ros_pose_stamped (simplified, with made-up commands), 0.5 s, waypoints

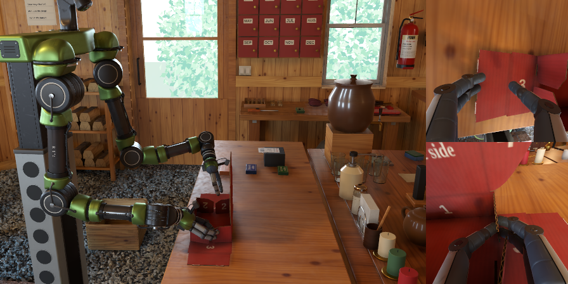R 560 -124 862, 88 7 -48, 8 -100 0, 0, tips 0 -6 143, 12 8 146, -12 8 147. L 538 232 869, 28 -23 -93, 3 -97 25, 43, tips 0 29 146, 12 -28 146, -12 -35 148. Base. Camera 716 -1502 1650, -11 95 -30, 99 11 -1
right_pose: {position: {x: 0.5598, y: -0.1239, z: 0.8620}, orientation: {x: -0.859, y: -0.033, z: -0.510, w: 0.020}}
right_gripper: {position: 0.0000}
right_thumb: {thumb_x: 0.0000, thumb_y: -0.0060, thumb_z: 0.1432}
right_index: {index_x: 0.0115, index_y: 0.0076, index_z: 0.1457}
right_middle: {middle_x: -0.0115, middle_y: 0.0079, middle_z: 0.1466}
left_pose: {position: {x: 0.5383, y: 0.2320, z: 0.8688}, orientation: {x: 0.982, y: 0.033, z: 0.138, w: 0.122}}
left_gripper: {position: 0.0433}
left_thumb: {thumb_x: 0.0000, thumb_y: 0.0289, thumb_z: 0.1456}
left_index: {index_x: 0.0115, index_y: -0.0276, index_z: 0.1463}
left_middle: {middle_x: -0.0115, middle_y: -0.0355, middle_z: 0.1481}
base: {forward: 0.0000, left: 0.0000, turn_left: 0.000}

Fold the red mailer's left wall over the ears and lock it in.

right_pose: {position: {x: 0.5586, y: -0.1223, z: 0.8471}, orientation: {x: -0.853, y: -0.035, z: -0.520, w: 0.020}}
right_thumb: {thumb_x: 0.0000, thumb_y: 0.0155, thumb_z: 0.1304}
right_index: {index_x: 0.0115, index_y: -0.0111, index_z: 0.1370}
right_middle: {middle_x: -0.0115, middle_y: -0.0130, middle_z: 0.1357}
left_pose: {position: {x: 0.5413, y: 0.2013, z: 0.8967}, orientation: {x: 0.990, y: 0.047, z: 0.134, w: 0.022}}
left_gripper: {position: 0.0276}
left_thumb: {thumb_x: 0.0000, thumb_y: 0.0292, thumb_z: 0.1456}
left_index: {index_x: 0.0115, index_y: -0.0279, index_z: 0.1463}
left_middle: {middle_x: -0.0115, middle_y: -0.0154, middle_z: 0.1435}
